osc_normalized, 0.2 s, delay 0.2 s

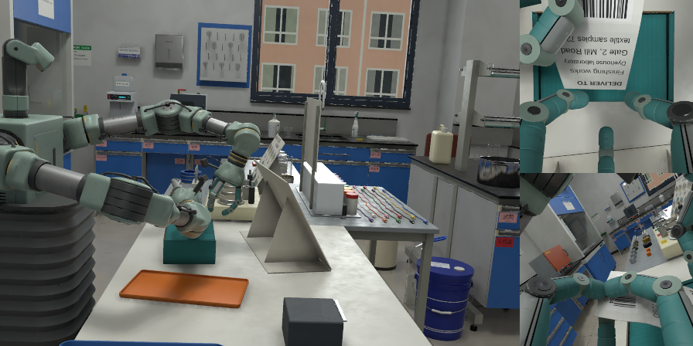R 453 143 1043, -27 96 11, 43 22 -88, 0, tips 0 -9 131, 7 1 132, -6 4 133. L 562 168 993, -37 -4 -93, -55 82 19, 46, tips 0 31 147, 27 -15 146, -26 -16 147. Base. Camera 638 -1428 1389, 3 98 -17, 100 -3 5

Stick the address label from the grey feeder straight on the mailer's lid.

[0.000, 0.000, 0.000, 0.000, 0.000, 0.000, 1.00, 0.000, 0.000, 0.000, 0.000, 0.000, 0.000, 0.000, 0.000, 0.000, 0.000, 0.000, 0.000, 0.000, 0.000, 0.000, 0.35, 0.000, 0.000, 0.000, 0.000, 0.000, 0.000, 0.000, 0.000, 0.000, 0.000, 0.000, 0.000]
